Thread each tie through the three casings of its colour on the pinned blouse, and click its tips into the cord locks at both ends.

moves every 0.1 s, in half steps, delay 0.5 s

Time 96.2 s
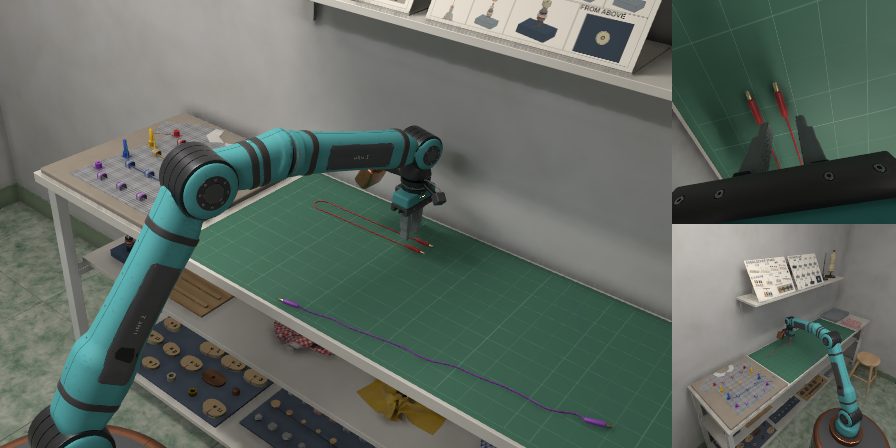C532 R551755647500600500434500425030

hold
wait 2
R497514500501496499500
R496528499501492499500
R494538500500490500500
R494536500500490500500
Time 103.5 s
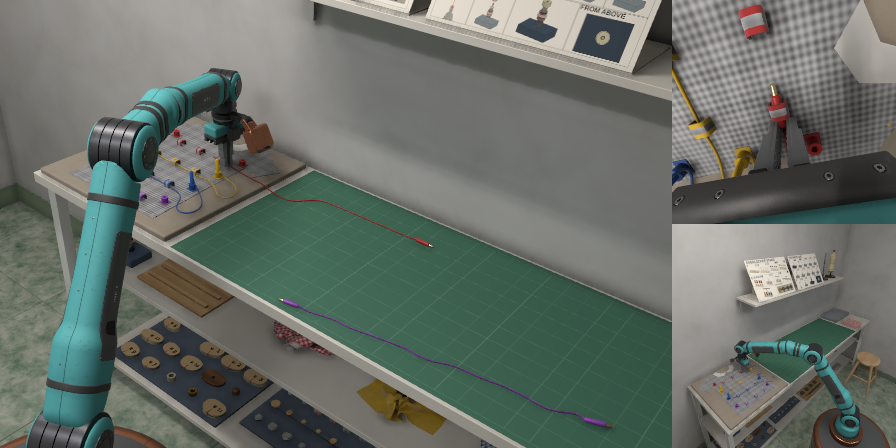C532 R431758738500600500564500577009

R483496511500498500500
R467496523
R457498533
R460496530
R476496518
R487496507
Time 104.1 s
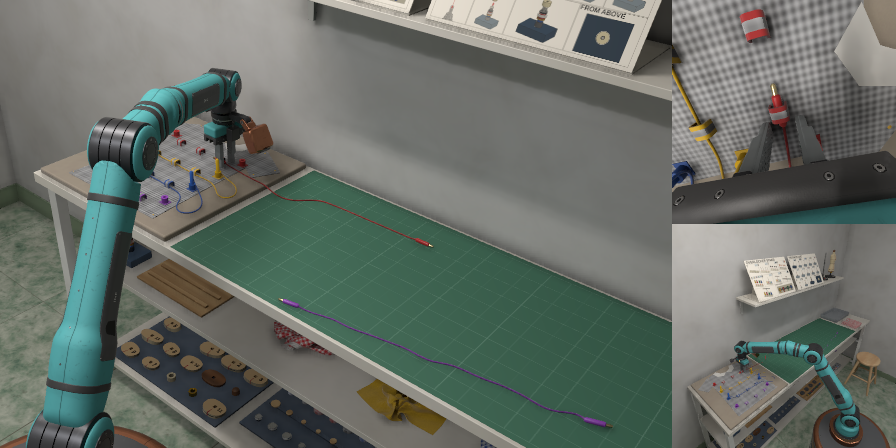C532 R430758738500600500564500577030

hold
hold
hold
R500496497500500500470
hold
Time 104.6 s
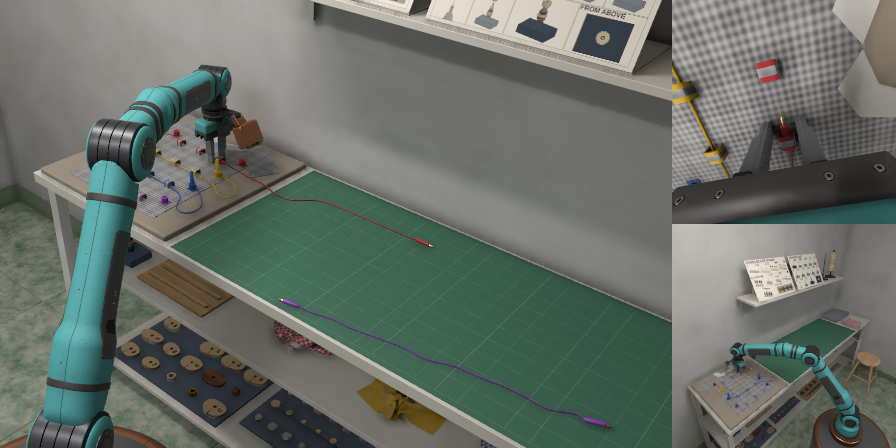C532 R423758744500600500564500577030

hold
hold
R497496500
R481496512
R464496526
R457498533
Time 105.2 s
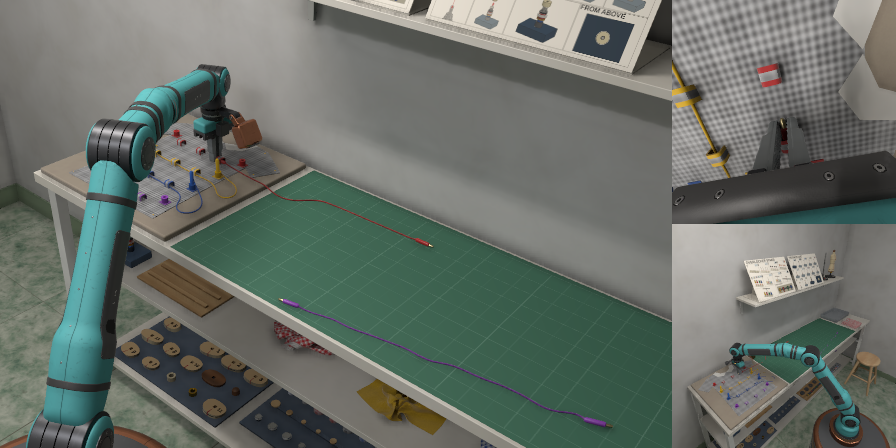C532 R422758744500600500564500577009

R463496530
R476498518
R487496507500500500510
R497496500500500500508
R500496497
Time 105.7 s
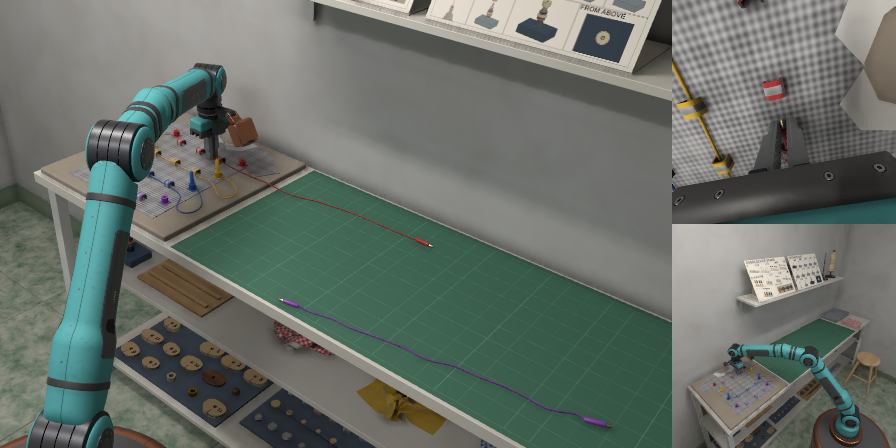C532 R418758747500600500564500577009

hold
R503496494
R519496482
R536496468
R543496461
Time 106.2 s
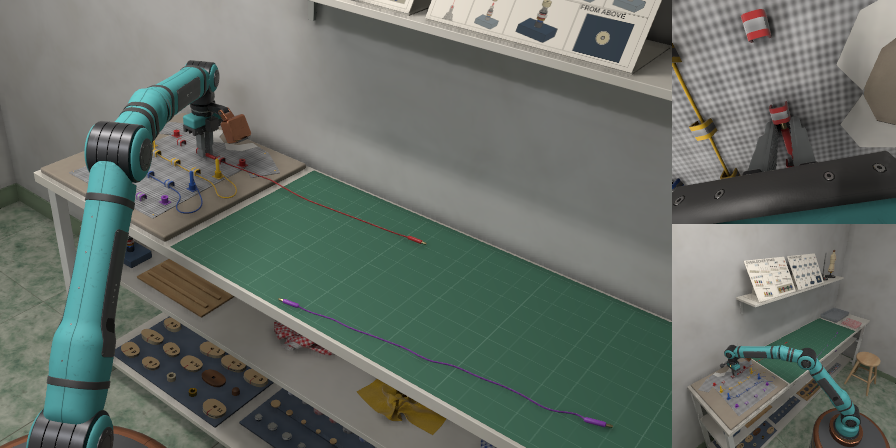C532 R414758751500600499564500577017

R539496465
R523498478
hold
hold
hold
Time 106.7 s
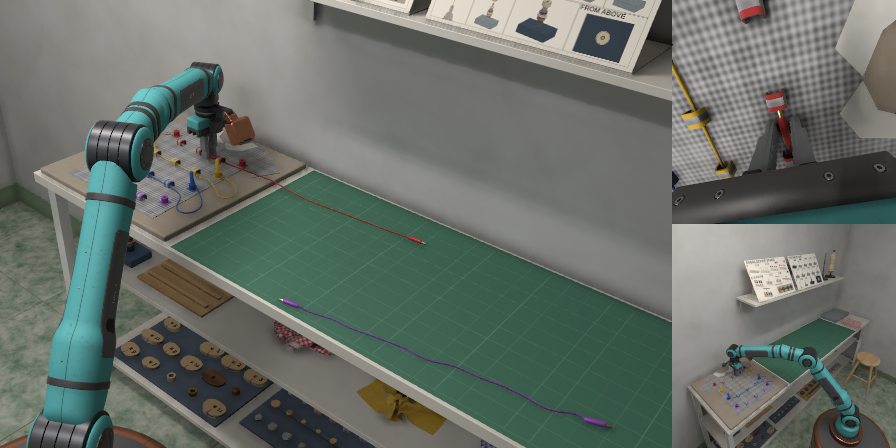C532 R419758747500600500564500577017

R500496497500500500483
R500496497
hold
hold
R493496504
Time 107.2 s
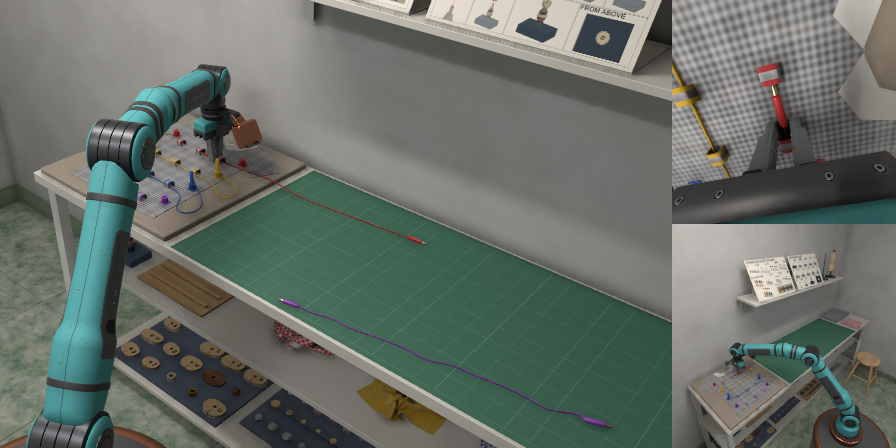C532 R422758744500600500563500577017

R480496514
R467496523
R461496529
R467496526
R476498518
R484496510
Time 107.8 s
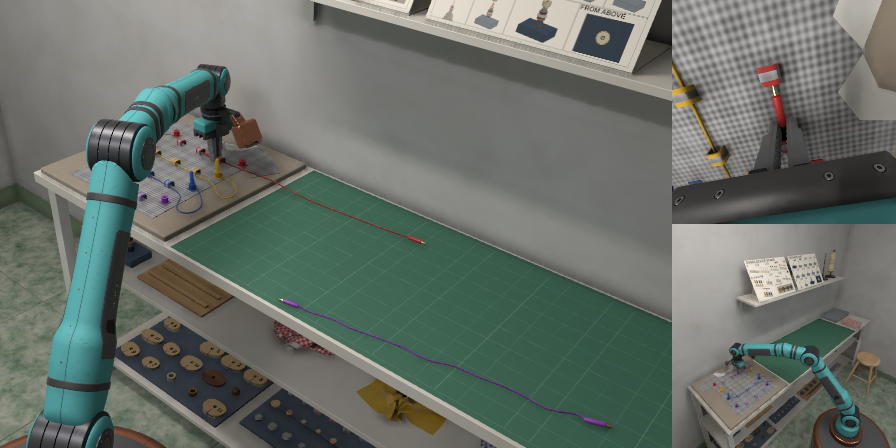C532 R422758745500600499564500577009

hold
R499496499503500500521
hold
hold
R499496499500500500500
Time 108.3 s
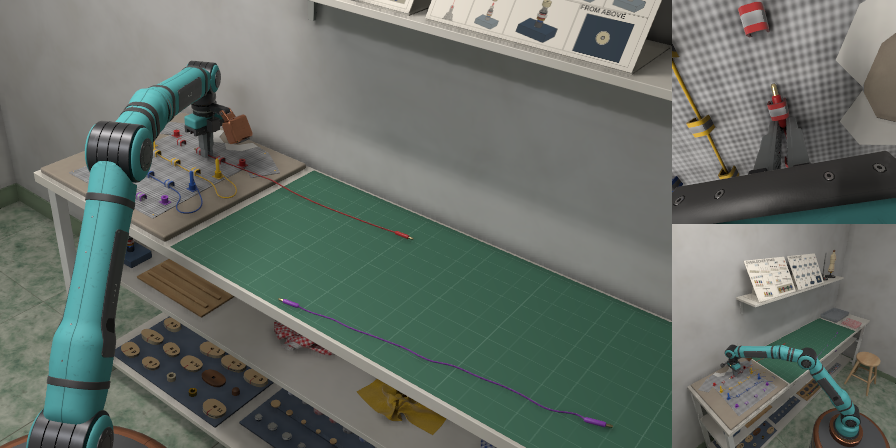C532 R415758750500600499563500577009

R490498507
R474496519
R461498529
R458496532
R466498525
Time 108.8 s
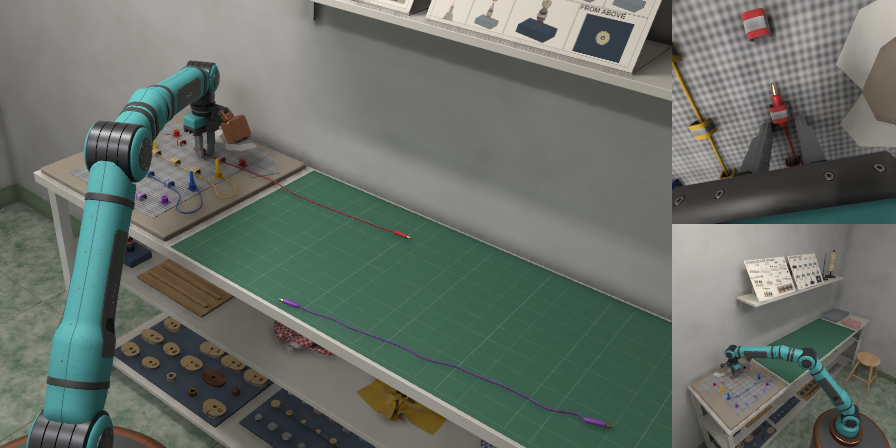C532 R414758751500600500563500577030

hold
hold
hold
R500496497500500500470
hold
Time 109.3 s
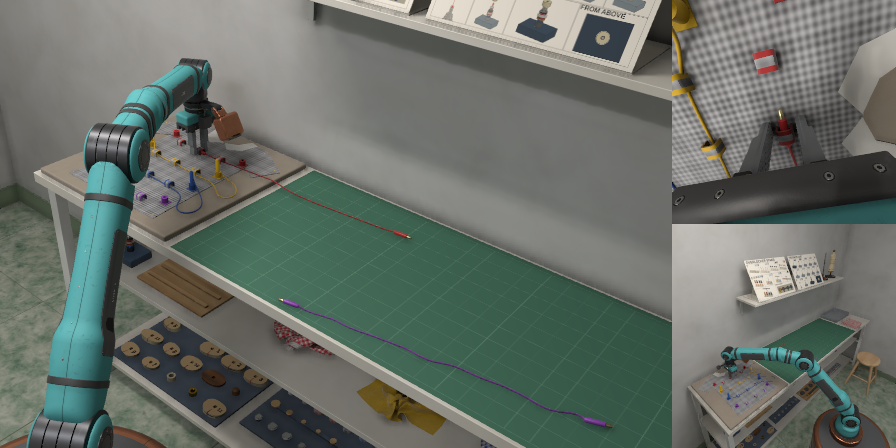C532 R408759756500600500563500577030

hold
hold
R496496501
R480496514
R464496526
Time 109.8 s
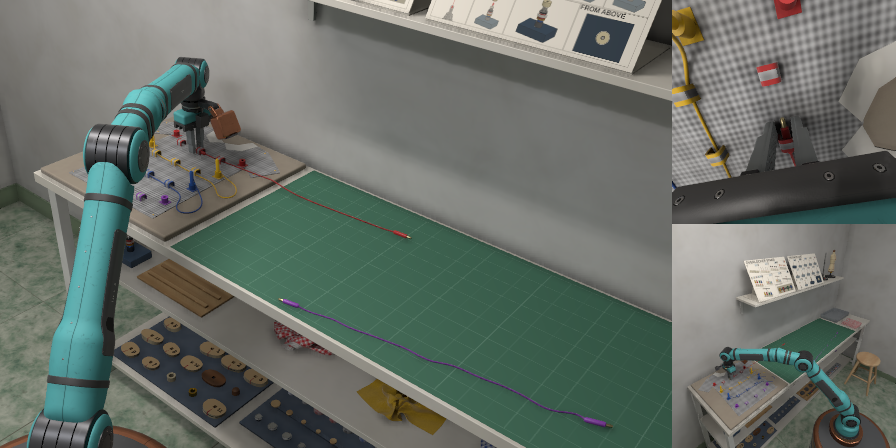C532 R407758757500600500563500577010

R457498533
R461498529
R476496518
R489496505501500501510
R496496499501500501508
hold
